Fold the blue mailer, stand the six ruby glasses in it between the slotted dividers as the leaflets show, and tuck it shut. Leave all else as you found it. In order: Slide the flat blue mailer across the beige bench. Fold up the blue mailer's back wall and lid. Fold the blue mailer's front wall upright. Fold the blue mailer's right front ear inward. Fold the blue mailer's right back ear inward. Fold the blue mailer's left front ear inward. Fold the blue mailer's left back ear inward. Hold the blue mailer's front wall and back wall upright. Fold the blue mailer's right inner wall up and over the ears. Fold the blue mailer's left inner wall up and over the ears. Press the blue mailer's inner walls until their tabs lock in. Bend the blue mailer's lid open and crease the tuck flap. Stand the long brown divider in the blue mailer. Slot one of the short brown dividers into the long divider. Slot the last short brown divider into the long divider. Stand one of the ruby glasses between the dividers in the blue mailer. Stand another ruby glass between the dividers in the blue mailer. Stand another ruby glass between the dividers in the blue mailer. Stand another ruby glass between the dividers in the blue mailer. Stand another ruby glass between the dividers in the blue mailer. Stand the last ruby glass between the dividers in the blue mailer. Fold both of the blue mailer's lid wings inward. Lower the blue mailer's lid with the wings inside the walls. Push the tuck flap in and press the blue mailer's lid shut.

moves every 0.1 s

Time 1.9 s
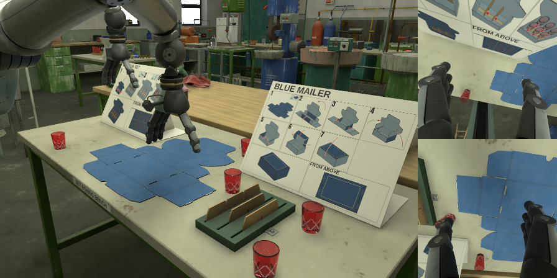C520 R478575465499600500418499557126t500425645i523574647m500574647r477574647e464478397 L417551573499600500582501442126t500576645i523426647m500426647r477426647e344473570

R499499499 L498499500
R498497499 L498497500
R498491500e501493501 L499492499e502493499
R499484500e501485502 L499485499e502486499
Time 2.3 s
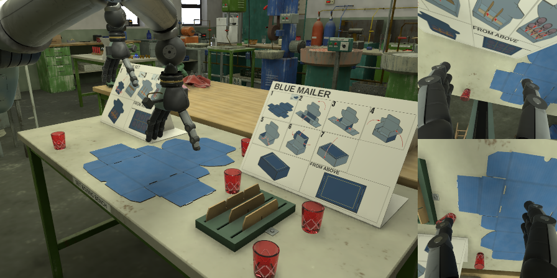C520 R478573465499600500418499557126t500425645i523574647m500574647r477574647e464477397 L417549573499600500582501442126t500576645i523426647m500426647r477426647e344471570

R499479499e501480502 L498478499e502481499
R498474499e500477501 L498474500e502478498
R498472499e499476501 L498472500e502476497
R499477499e500479501 L498478499e502480498
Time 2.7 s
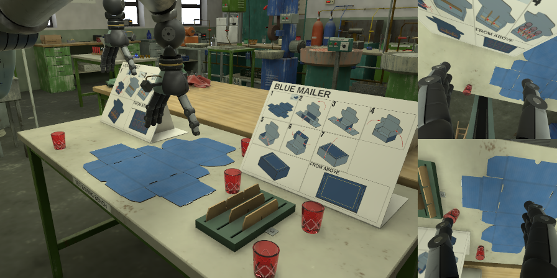C520 R478562465499600500418499557126t500425645i523574647m500574647r477574647e464467397 L417538573499600500582501442126t500576645i523426647m500426647r477426647e344462569

R499480499e501481502 L499481499e503482499
R499480500e502481502 L499481500e503482499
R499478500e501480502 L499479500e502480499
R498478499e501479501 L498478500e502480499
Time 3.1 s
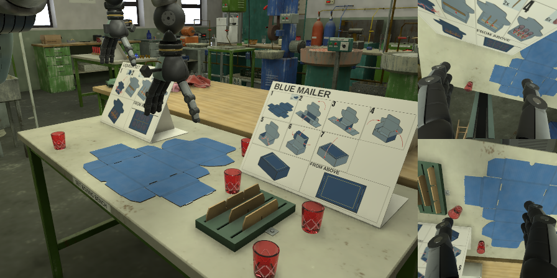C520 R478553465499600500418499557126t500425645i523574647m500574647r477574647e464459397 L417530573499600500582501442126t500576645i523426647m500426647r477426647e344453569

R498477499e501478501 L498477499e502479499
R498478499e501479502 L498478499e502480499
R499480500e502480502 L498480500e502481500
R499486500e503484502 L498487500e502485501
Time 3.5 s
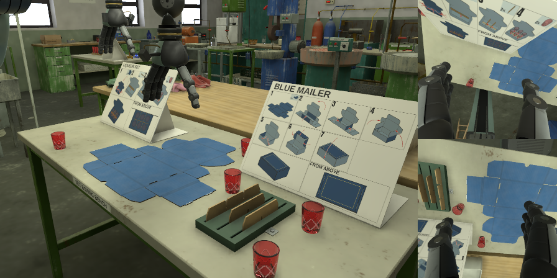C520 R478545465499600500418499557126t500425645i523574647m500574647r477574647e464449397 L417521573499600500582501442126t500576645i523426647m500426647r477426647e344444570

L498494500
R498498499
hold
hold
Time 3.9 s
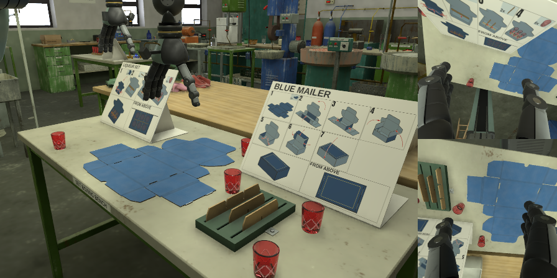C520 R478544465499600500418499557126t500425645i523574647m500574647r477574647e464447397 L417520573499600500582501442126t500576645i523426647m500426647r477426647e344442570

hold
hold
B496496498
B489489494
B481480490
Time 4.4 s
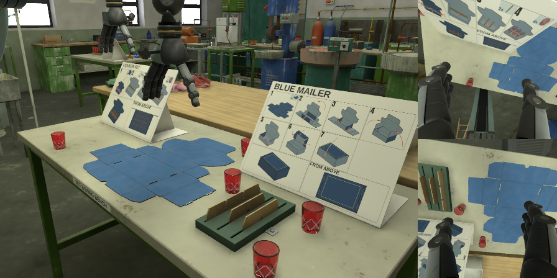C520 R478544462499600499419500558126t500425645i523574647m500574647r477574647e464447393 L418521571499600499581500442126t500576645i523426647m500426647r477426647e345442567

L500497493 B473472486
B466465482
B461461479
B457457477
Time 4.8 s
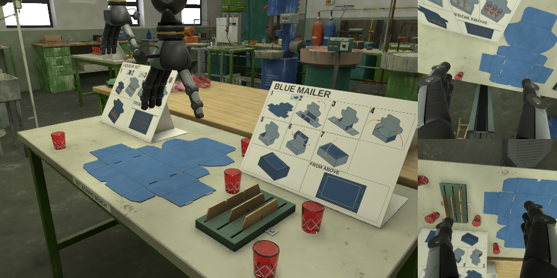C520 R482544434499600500422499562126t500425645i523574647m500574647r477574647e464447366 L428520545499600500578501437126t500576645i523426647m500426647r477426647e354441547

B455455476
B454454475
B455455476
B459459478
